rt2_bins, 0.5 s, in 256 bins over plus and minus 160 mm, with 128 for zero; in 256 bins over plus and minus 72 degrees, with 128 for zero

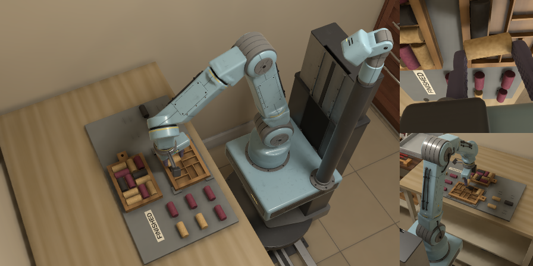R 454 -5 89, 0 -1 -100, -99 -17 1, 47. Camera 703 745 1408, -25 -50 -83, -90 43 0

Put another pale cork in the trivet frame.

0 123 143 121 128 128 114 123
